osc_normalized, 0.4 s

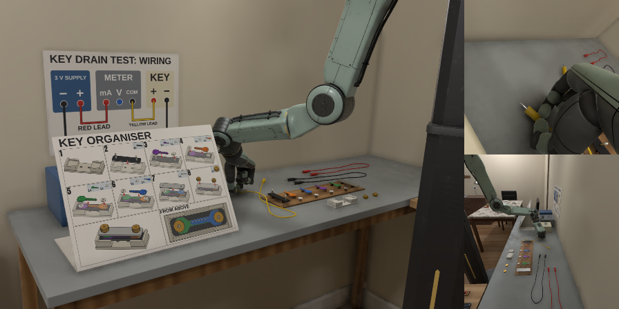R 516 -160 805, -1 -2 -100, 0 -100 2, 0, tips 22 44 130, 25 65 132, 8 55 75, -13 52 68. Base. Camera -134 1056 1265, 47 -85 -23, -87 -49 3

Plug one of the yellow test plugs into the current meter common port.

[0.005, 0.002, -0.020, -0.011, -0.011, 0.000, 1.00, -0.005, -0.076, 0.057, -0.016, 0.073, 0.067, 0.000, 0.000, -0.013, 0.000, 0.006, -0.013, 0.000, 0.000, 0.000]
